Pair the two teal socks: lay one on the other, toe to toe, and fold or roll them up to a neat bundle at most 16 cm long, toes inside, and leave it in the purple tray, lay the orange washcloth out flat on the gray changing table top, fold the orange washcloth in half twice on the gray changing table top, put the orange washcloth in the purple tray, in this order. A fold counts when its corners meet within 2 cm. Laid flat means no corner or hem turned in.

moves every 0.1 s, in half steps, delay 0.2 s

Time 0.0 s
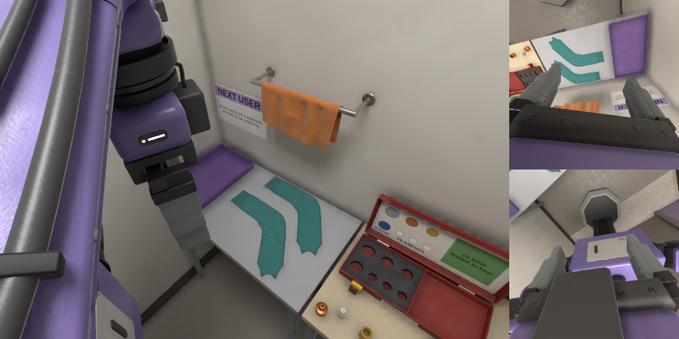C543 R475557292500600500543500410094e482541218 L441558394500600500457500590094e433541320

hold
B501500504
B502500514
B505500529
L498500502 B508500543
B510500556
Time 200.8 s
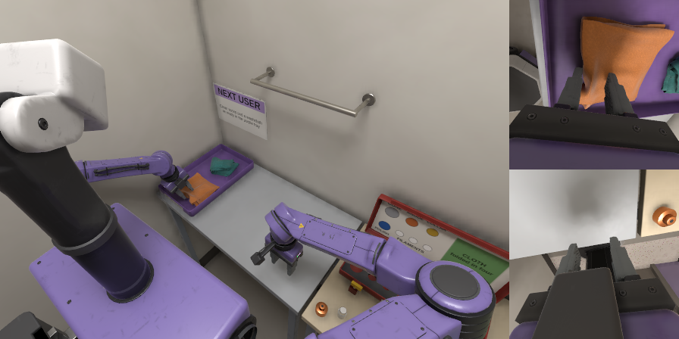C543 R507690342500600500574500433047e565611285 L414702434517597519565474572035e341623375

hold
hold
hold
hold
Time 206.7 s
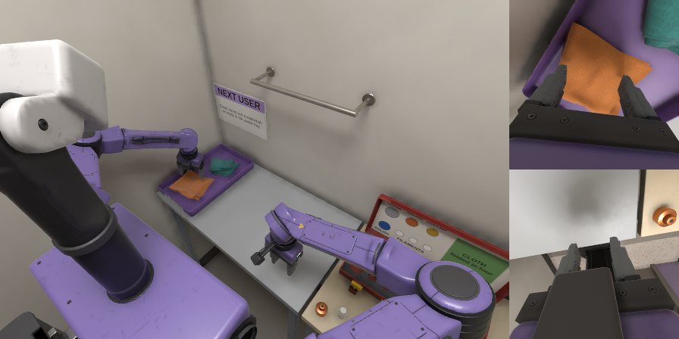C543 R507690342500600500574500433047e565611285 L417699454490599509593513467078e367610397

hold
hold
hold
hold
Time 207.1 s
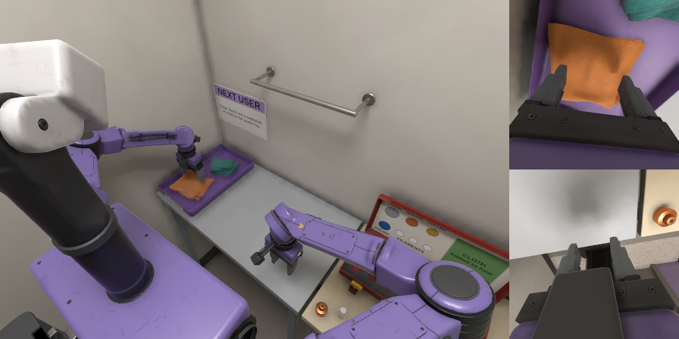C543 R507690342500600500574500433047e565611285 L418699453494600503588507453078e367611397

L493498490504474498493
L489498481508448496485
L485496473510428492500
L484496471512418491494e453508472
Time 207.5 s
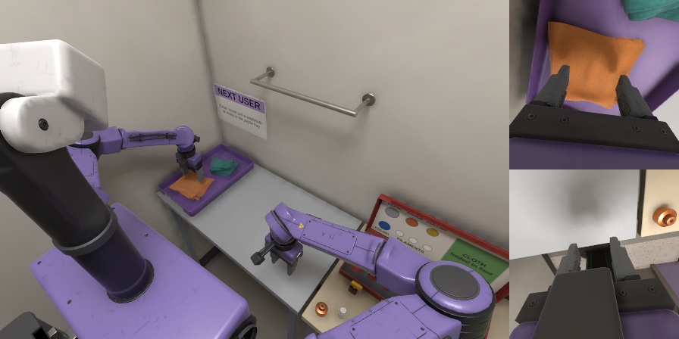C543 R508690342500600500574500433047e565611285 L418699452495600504592507462063e365610396

L484496471512416491500
L484498471512416491496
L484500471510416492500
L482502471508414492500
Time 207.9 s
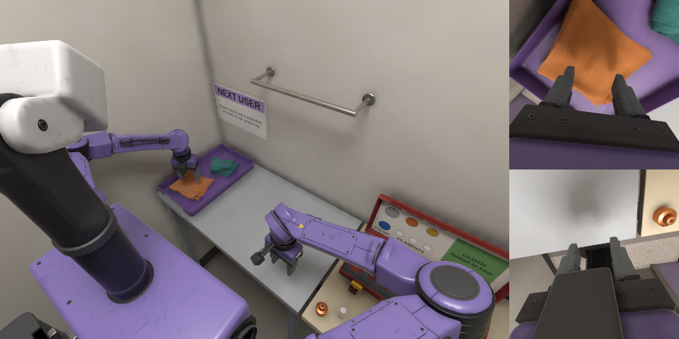C543 R507690342500600500574500433047e565611285 L415698447497600509599502511053e358612392

L483504473508414492500
L481508475506414494500
L481510477504414494500
L479516477502416494497
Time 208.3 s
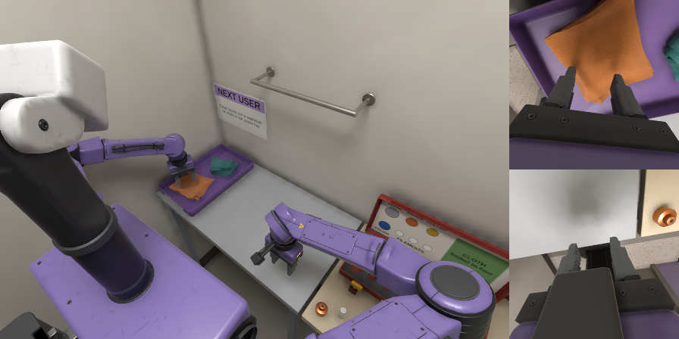C543 R507690342500600500574500433047e565611285 L412699443496599512584497555053e353614388

L483534481502424494500
L485554483502438496500
L489562489502458498500
L494558494502478498497
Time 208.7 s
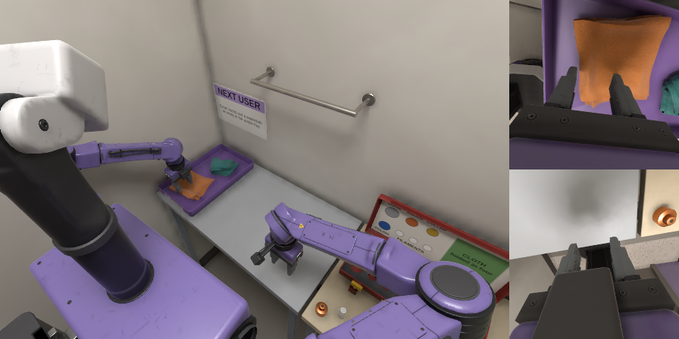C543 R507690342500600500574500433047e565611285 L409705439495599511556494583050e352615387

L498542498
L500524500500498498488
L502510502
L502508504500500500490
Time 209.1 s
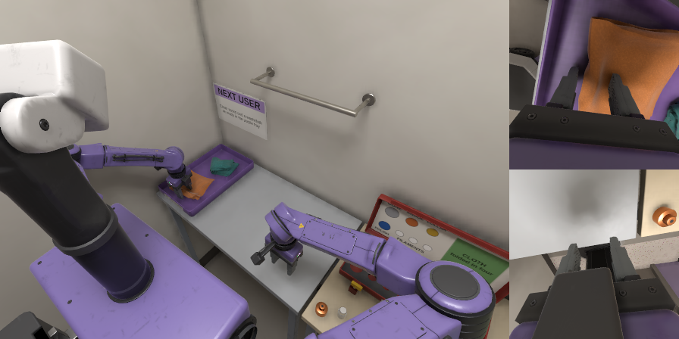C543 R507690342500600500574500433047e565611285 L409710439494599511550493586035e354615389

L504508506500500500490
L504508508500500502490
L505508510498500500490
L502510508498500502492
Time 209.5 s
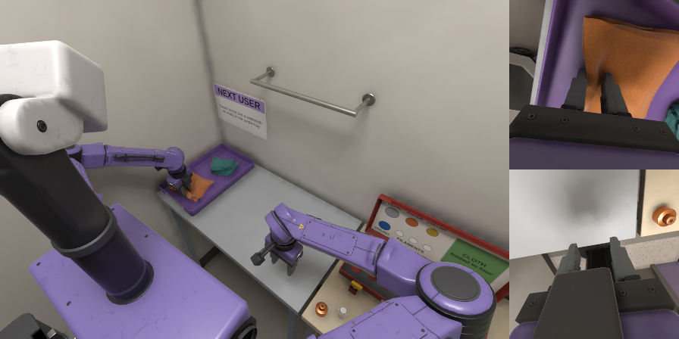C543 R507690341500600500574500433047e565611285 L410710440495599512550492586016e355614389

L503510510498500500492
L502508508500500502495
L500492508500500500495
L500476506
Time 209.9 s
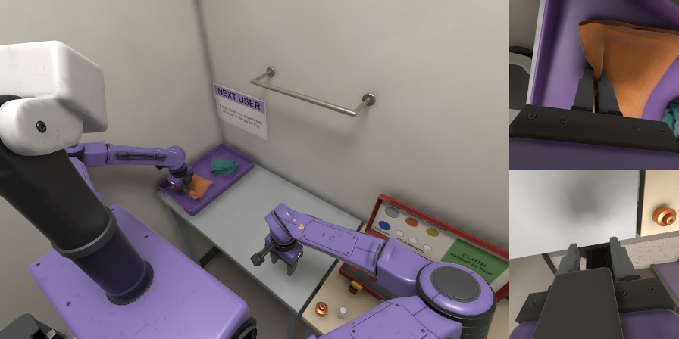C543 R507690341500600500574500433047e565611285 L410710441495599511550493586009e356614390

L500472504
hold
L500488498
hold
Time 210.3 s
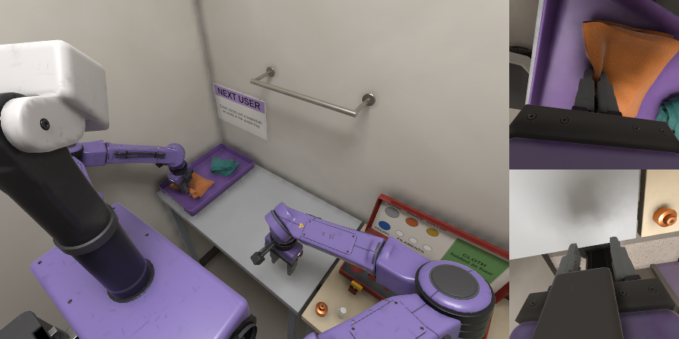C543 R507690342500600500574500433047e565611285 L410707442495599511550493586008e355614390

hold
hold
hold
hold
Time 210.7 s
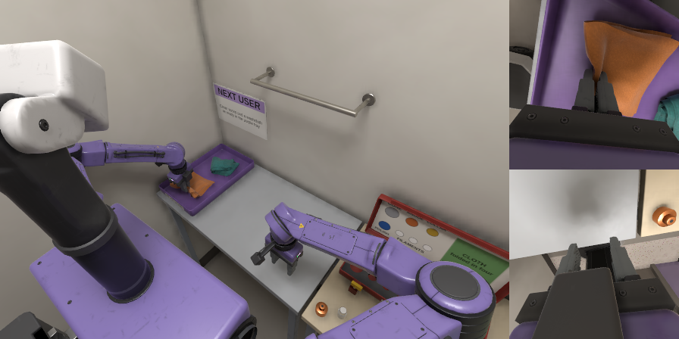C543 R507690342500600500574500433047e565611285 L410707442495599511550493586008e355613389

hold
L504472502496502502500e498502500
L506442504492506502500
L508416502488508505500
L506406494484510505500
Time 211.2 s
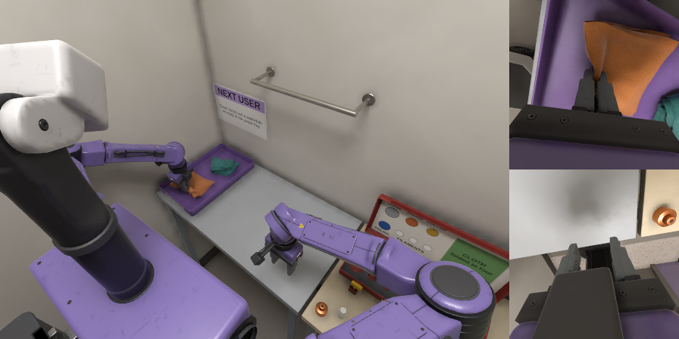C543 R507690342500600500574500433047e565611285 L411702442494599509551495586008e354614389

L501404482482512505500
L496404468480514505500
L490406456480518503500
L485410449478518503500
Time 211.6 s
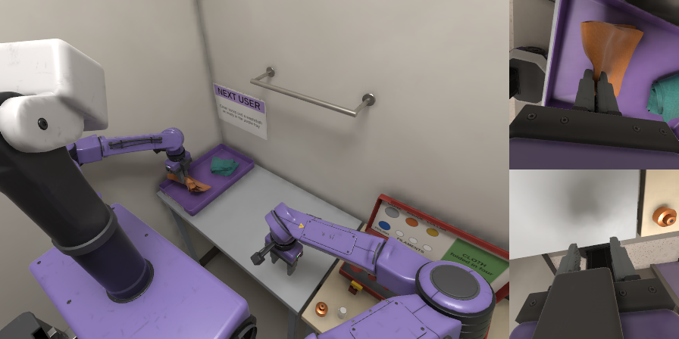C543 R508690342500600500574500433047e565611285 L411687439493600501557503582008e353612387

L483420447476520505500
L483436451476518507500
L488458465480514507500
L493478480
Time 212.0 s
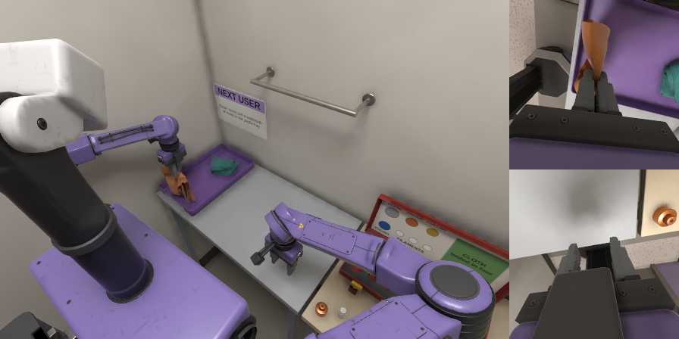C543 R507690342500600500574500433047e565611285 L409675431490599491564513575008e349613384

hold
hold
L500500498500500500500
hold
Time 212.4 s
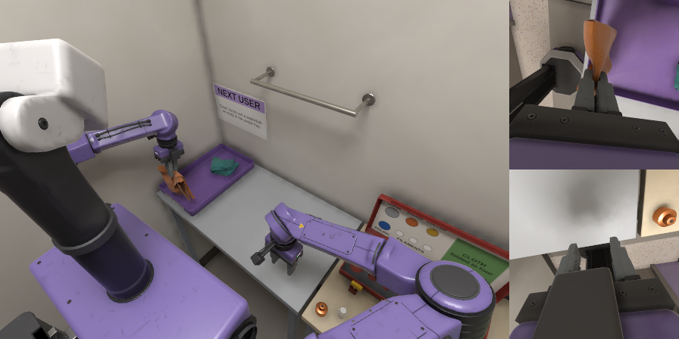C543 R507690342500600500574500433047e565611285 L408673430488598487566517573009e349613385

hold
L500500500
hold
hold
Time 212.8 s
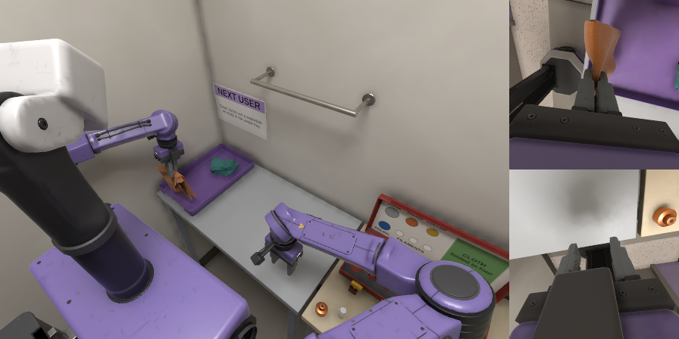C543 R507690342500600500574500433047e565611285 L408673430489599488566517573008e349613384

hold
hold
hold
hold
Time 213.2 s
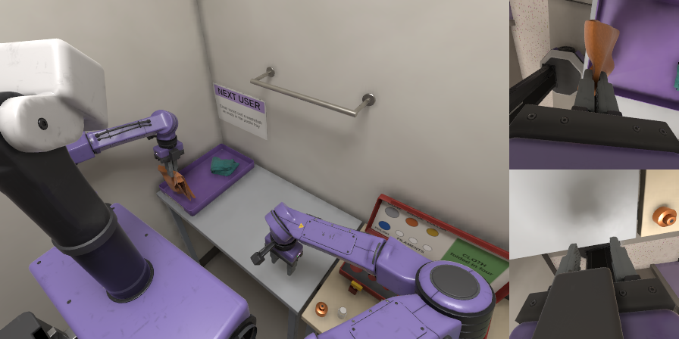C543 R507690342500600500574500433047e565611285 L408673430489599488566517573008e349613384

hold
hold
hold
hold
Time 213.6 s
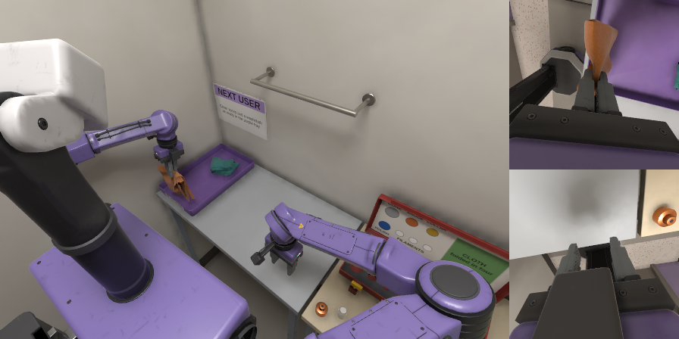C543 R507690342500600500574500433047e565611285 L408673430489599488566517573008e349613384

hold
hold
hold
L500526504496500502500
